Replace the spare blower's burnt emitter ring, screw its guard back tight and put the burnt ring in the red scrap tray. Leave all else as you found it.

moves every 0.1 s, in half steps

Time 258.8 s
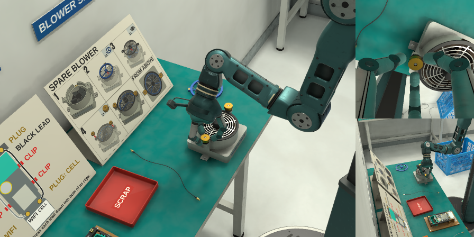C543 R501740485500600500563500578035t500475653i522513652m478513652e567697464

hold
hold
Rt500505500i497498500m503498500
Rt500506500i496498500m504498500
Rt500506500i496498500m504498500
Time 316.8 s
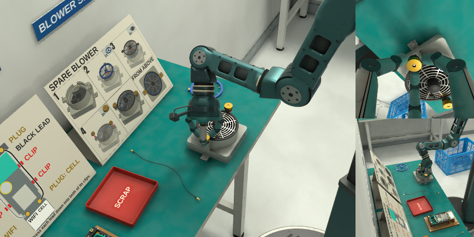C543 R501740485499600499507501600031t500476652i520512653m479512653e559679469

Rt500496500
hold
R500500500500504500500
R500500500500518500500
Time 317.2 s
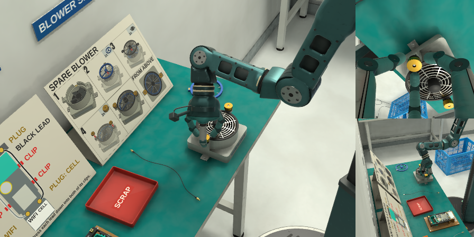C543 R501740485500600499510501599036t500474652i523513653m477513653e559679469

R500500500500538500500
R502500500500564500500
R502500500500582500500
R502500500500590500500
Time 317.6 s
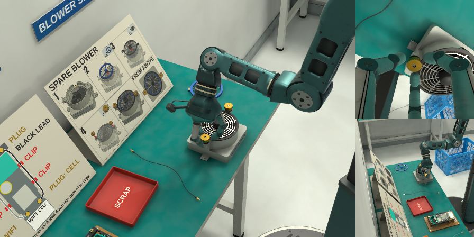C543 R501740485500600499556500583037t500474652i523513653m477513653e566680465

R502500498502592500500
R500500498502592500500
R500500500500592502500
R500500500500590502500
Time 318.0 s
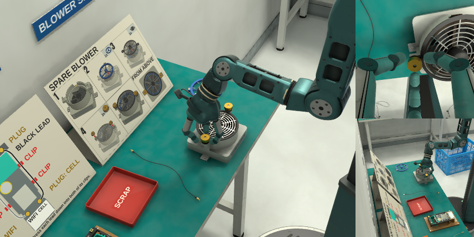C543 R501740485500600500596500528037t500474652i523513653m477513653e575681459

R500502498502588500500
R500500498502572500500
R500500500500552502500
R500500500500528502500
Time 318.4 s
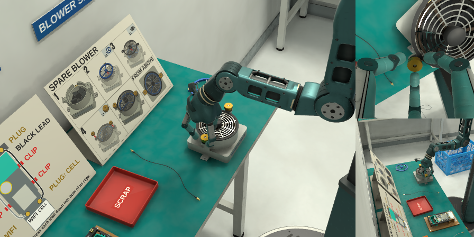C543 R501740485500600500598500482037t500474652i523513653m477513653e580681457

hold
R500500500500502500500
hold
hold
Rt500503500i497498500m503498500
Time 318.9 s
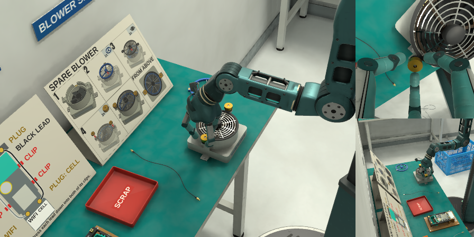C543 R501740485499600500598501480036t500474652i523513653m477513653e580681457

Rt500505500i495497500m505497500
Rt500505500
Rt500505500i495497500m505497500
Rt500505500i495497500m505497500
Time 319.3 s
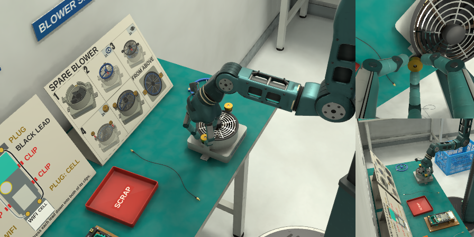C543 R501740485499600500598501480024t500480652i518510653m482511653e580681457

Rt500505500i495497500m501500500
Rt500501500i497499499m503498499
Rt500505497i491495495m509495495
Rt500509495i487492492m515491492
hold
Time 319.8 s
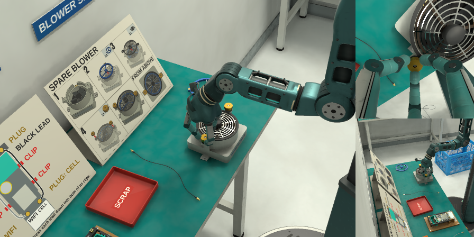C543 R501740485499600500598501480021t500482652i516509653m482510653e580681457

R498500498500498500500
R500498498500486500500i488493494
R500498500500472500500m513492494
R500498500500456500500
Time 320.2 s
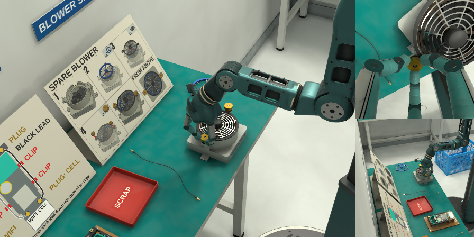C543 R501740485500600500600500494021t500482652i516509653m483510653e580681457

R500498500500442500500
R500498500500436500500
R500498500500434500500
R500498500500434500500
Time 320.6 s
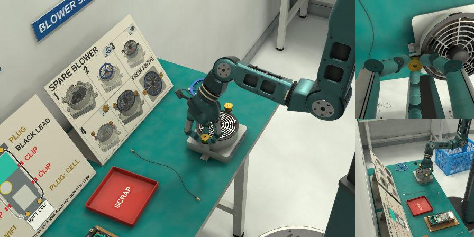C543 R501740485500600500592500540021t500482652i516509653m483510653e576681459

R500500500500434500500
R500500502500434500500
R500498502500434500500
R500498502500434500500t500509496i486492493m514492493
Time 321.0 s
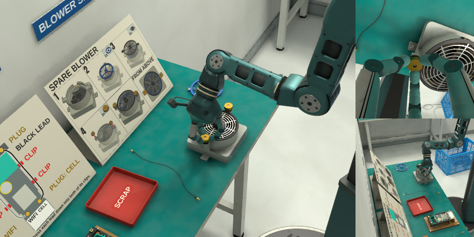C543 R501740485499600500567500574021t500482652i516509653m483510653e570681463

R500498502500434498500t500511495i485491492m515491492
R500498502500436498500t500512495i483491491m517490491
R500498502500438500500t500513494i483490490
R500498502500448500500
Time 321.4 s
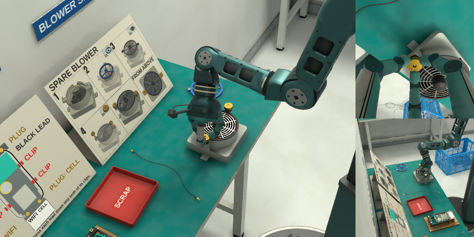C543 R501740485499600500525500597020t500482652i515509653m483510653e562680467

R500498502500462498500
R500498502500480498500
hold
hold
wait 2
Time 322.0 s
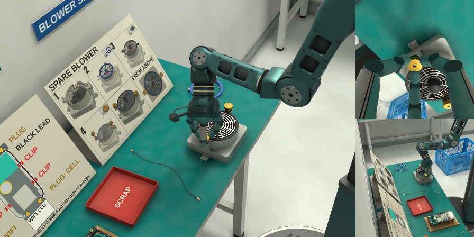C543 R501740485500600500507500600020t500482652i515509652m484510653e559679469

Rt500506497i491495496m509495496
Rt500501500i499500500m501500500
Rt500499500i501500500m499500500
Rt500499500i501501500m499501500
Rt500499499i502501499m498501499
Rt500498499i502501499m498501499
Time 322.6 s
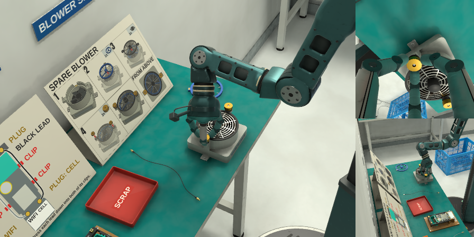C543 R501740485500600500508500600026t500479652i517510652m481511653e559679469

Rt500494500i506503500m495503500
Rt500493500
Rt500497500
hold
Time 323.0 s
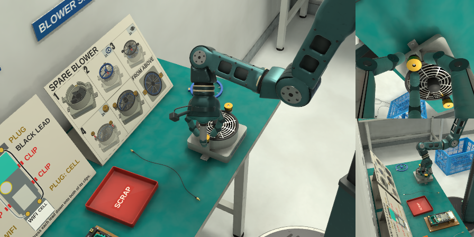C543 R501740485500600500508500600037t500473652i523513653m477513653e559679469

R500500500500510500500
R500500500500528500500
R500500500500552500500
R502500500500574500500
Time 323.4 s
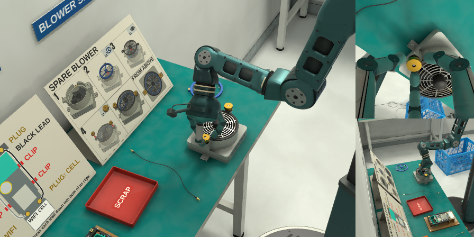C543 R501740485500600500535500594037t500474652i523513653m477513653e562680467

R500500500500586502500
R500502500500590502500
R502502500500592500500
R502502498502592500500
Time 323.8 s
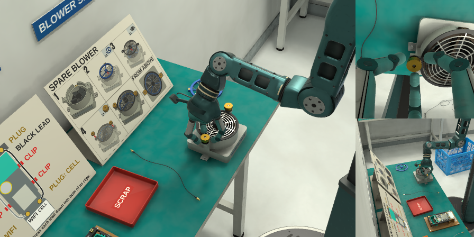C543 R501740485500600500586500552037t500474652i523513653m477513653e572681461

R500502498502592500500
R500502498502592502500
R500500500500580502500
R500500500500562502500
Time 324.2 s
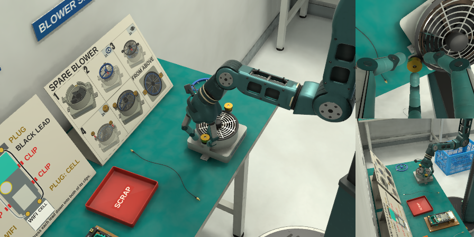C543 R501741485500600500600500493037t500474652i523513653m477513653e579681457

R500502498500540500500
R500502498500518500500
R500500500
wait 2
Rt500504500i495497499m505497499
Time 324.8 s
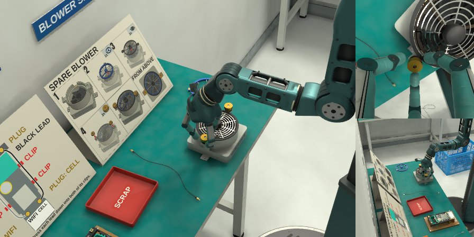C543 R501741485500600500598500480037t500474652i523513653m477513653e580681457

hold
Rt500504501i495497500m505497500
Rt500504500i496498500m504498500
Rt500505500i496498500m504498500
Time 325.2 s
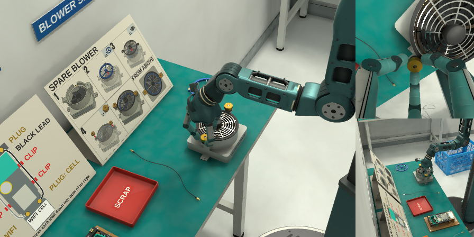C543 R501741485500600500598500480026t500479653i518510653m482511653e580681457

Rt500506500i498499500m501500500
Rt500501499m502499499
Rt500505497i492496496m508495496
Rt500509495i486492492m515492492
Rt500513494i483490490m518490490
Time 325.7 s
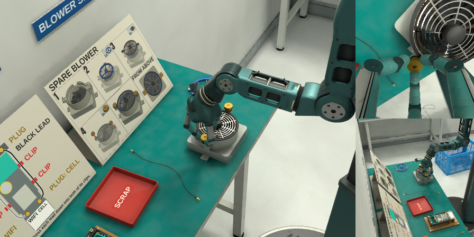C543 R501741485500600500598500480021t500482652i516509652m483510652e580681457

R500500500500494500500
R500498500500480500500
R500498500500464500500
R500500500500448500500
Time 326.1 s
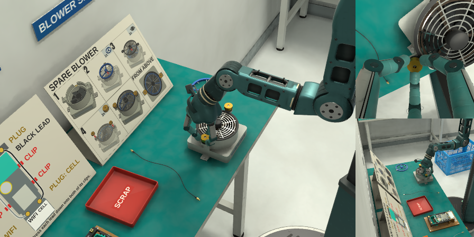C543 R501741485500600500600500499020t500482652i516509652m483510652e579681457

R500500500500438500500
R502500500500434500500
R500500500500434500500
R500500500500434500500
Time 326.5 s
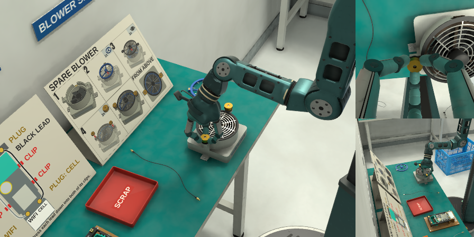C543 R501741485500600500589500545020t500482652i516509652m484509652e575681459

R500498500500434500500
R500498502500434500500
R500498502500434500500
R500498500500436500500
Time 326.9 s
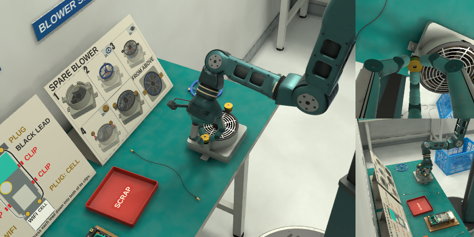C543 R501741485499600500557500582020t500482652i516509652m484509652e569681463

R500498500500434500500
R500498502500434498500
R500498502500442498500
R498498502500456500500
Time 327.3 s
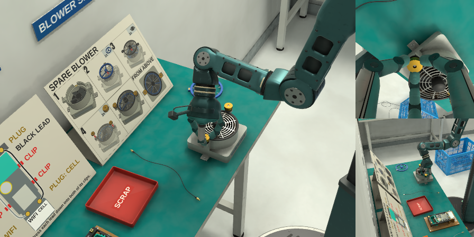C543 R501741485499600500516500599020t500482652i516509652m484509652e562680468

R500496502500472500500
hold
Ri484491492m516491492
R500498500500500500500
hold
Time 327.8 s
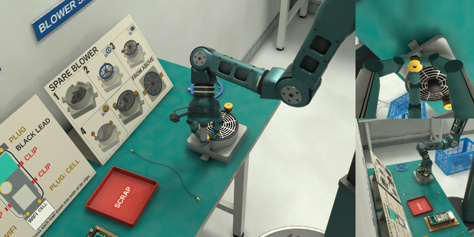C543 R502741485499600500507500600020t500482652i516509652m484509652e560679469

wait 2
Rt500509496i488493494m512493494
Rt500503499i496498498m504498498
R500498502t500499500i501500500m499500500
Rt500499500i501501500
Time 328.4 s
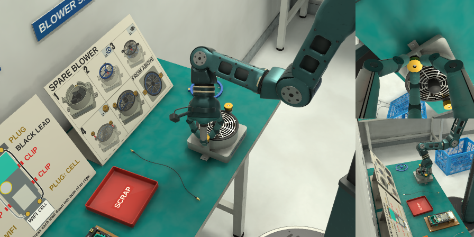C543 R501741485499600500507500600024t500480653i517510653m482510653e559679469

Rt500499500i501501500m499501500
R500500500t500498500i502501500m498501500
Rt500495500i505503500m495503500
Rt500494500i505503500
Rt500497500
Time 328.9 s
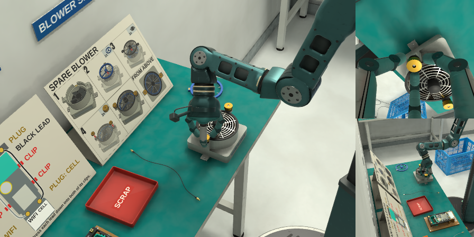C543 R501741485499600500507500600035t500474653i522512653m478513653e559679469

hold
R500500500500504500500
R500500500500518500500
R500500500500538500500
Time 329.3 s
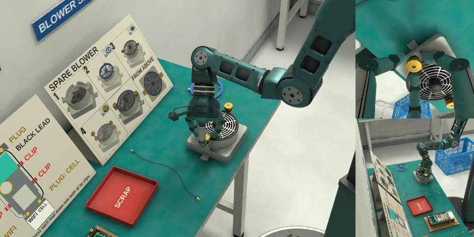C543 R501741485499600500517500599036t500474653i523513653m477513653e560679468

R502502500500564500500
R502500500500582500500
R502500500500590500500
R502500500500592500500
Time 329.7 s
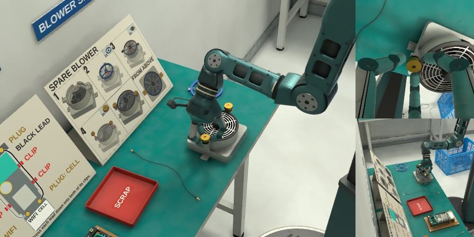C543 R501741485500600500570500572036t500474653i523513653m477513653e568681464

R502500498500592500500
R500500498502592500500
R500502498502590502500
R500502498502588502500
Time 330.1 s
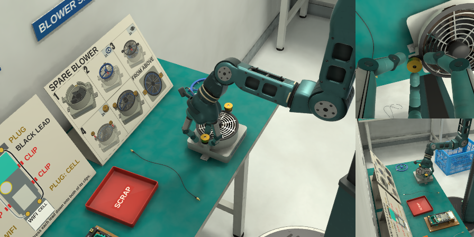C543 R501741485500600500598500521036t500474653i523513653m477513653e577681458

R500500500500572502500
R498498500500552502500
R500500498500528500500
R500500498500510500500
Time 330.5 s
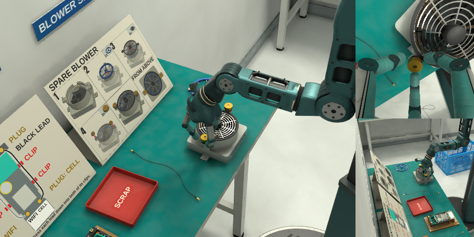C543 R501741485499600500598501480036t500474653i523513653m477513653e580681457

hold
hold
R500500500t500506500i495497500m505497500
hold
Rt500506500i495497500m505497500
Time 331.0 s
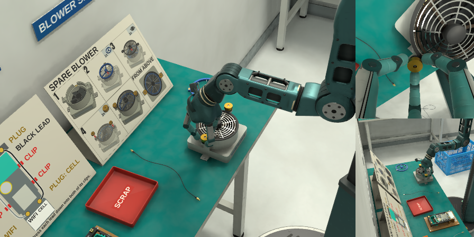C543 R501741485499600500598501480027t500479653i519511653m481511653e580681457

Rt500506500i495497500m505497500
Rt500506500i495497500m505497500
Rt500503498i496498498m504498498
Rt500507496i490494494m510494494
Rt500512493i484491490m516491490
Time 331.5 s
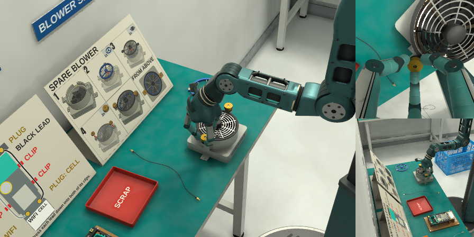C543 R501741485499600500598501480022t500482653i517510653m483510653e580681457

R500500500500494500500t500513493i483490490m517490490
R500500500500480500500m516491491
R500498500500464500500t500512494
R500498500500448500500
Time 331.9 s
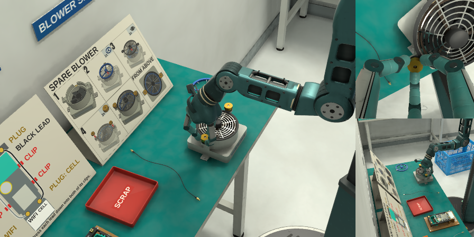C543 R501741485500600500600500494020t500483652i516509652m484510652e579681457

R500498500500438500500i484491491m516491491
R500498500500434500500
R500498500500434500500
R500498502500434500500
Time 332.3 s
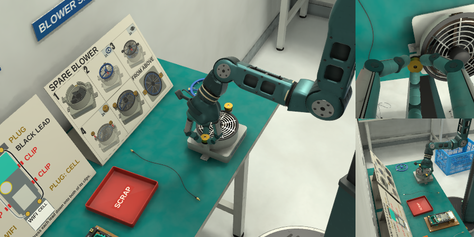C543 R501741485500600500592500540020t500483652i516509652m484510652e575681459

R500498502500434500500
R500498502500434500500
R500498502500434500500
R500498502500434500500
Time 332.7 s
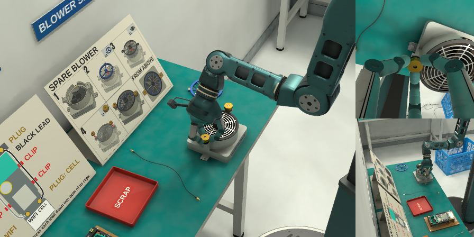C543 R501741485499600500567500574020t500483652i516509652m484510652e569681463

R500498502500434500500
R500498502500436498500
R500498502500442498500
R500496502500454500500
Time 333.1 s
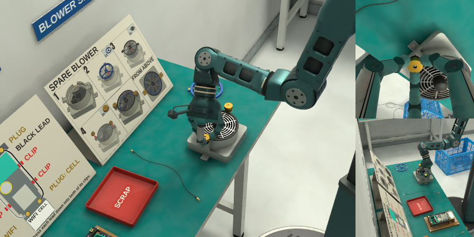C543 R501741485499600500520501598020t500483652i516509652m484510652e562680468

R500496502500472500500
R500498502500488498500
hold
hold
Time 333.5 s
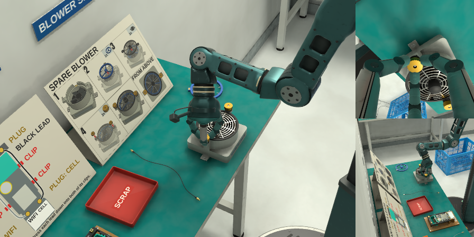C543 R502741485500600499507501600020t500482652i516509652m484509652e559679469

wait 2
Rt500506498i492495496m508495496
Rt500501500i499500500m501500500
Rt500499500i501500500m499500500
Rt500499499i501501500m499501500
Rt500499499i502501499m499501499
Rt500498499m498501499
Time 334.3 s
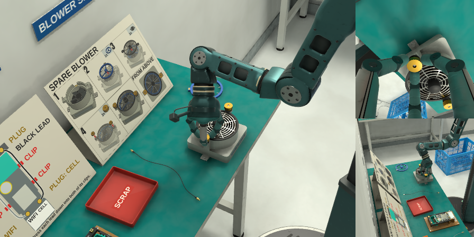C543 R501741485500600499508501600025t500479652i518510652m482511652e559679469

Rt500494500i505503500m496503500
hold
hold
hold
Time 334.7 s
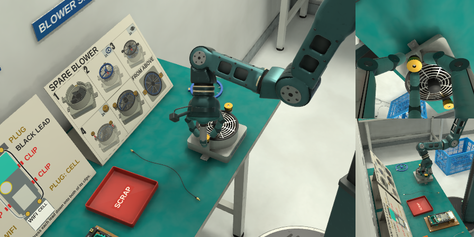C543 R501741485500600499508501600035t500474652i522513652m478513652e559679469

R500500500500510500500
R500500500500528500500
R500500500500550500500
R500500500500574500500
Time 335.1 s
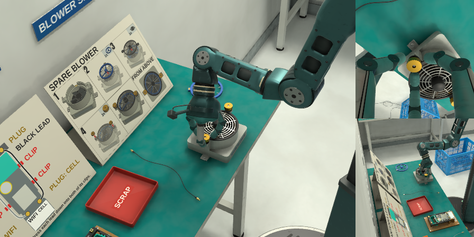C543 R501741485500600499527500596036t500473652i523513652m478513652e562680467

R500500500502588502500
R502500500502590502500
R502500498500592500500
R500500500500592500500
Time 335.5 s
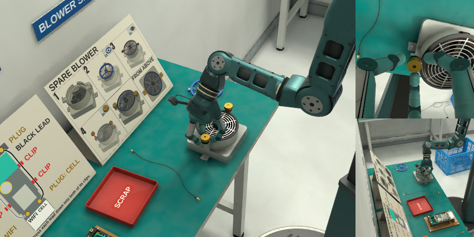C543 R501741485500600500581500559036t500473652i523513652m477513652e572681461

R500500500502592502500
R500500500502592502500
R500500498500582502500
R500500498500562502500
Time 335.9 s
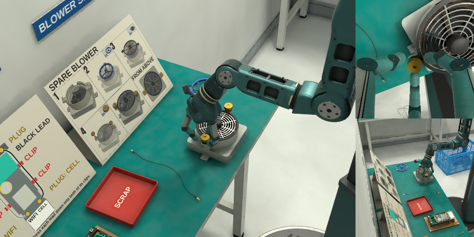C543 R501741485500600500600500504036t500473652i523513652m477513652e579681457

R502502498500540500500
R500500500500518500500
hold
R500500500
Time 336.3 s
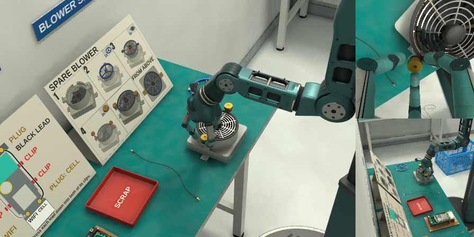C543 R501741485499600500598501480036t500473652i523513652m477513652e580681457

hold
Rt500504500i496498500m504498500
hold
Rt500504500i496498500m504497500
Rt500504500i496498500m504497500
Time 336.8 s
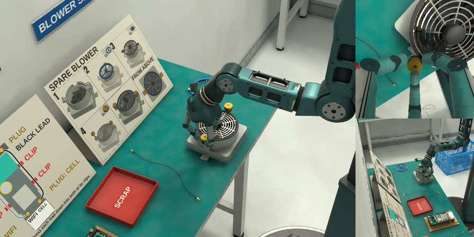C543 R501741485499600500598501480028t500477652i520511652m481511653e580681457

Rt500504500i496498500m504497500
Rt500504500i496498500m502499500
Rt500504500i496497500m500500499
Rt500502499i496497498m506497498
Rt500507496i490494494m512493494
Rt500508495i488493493m514492493
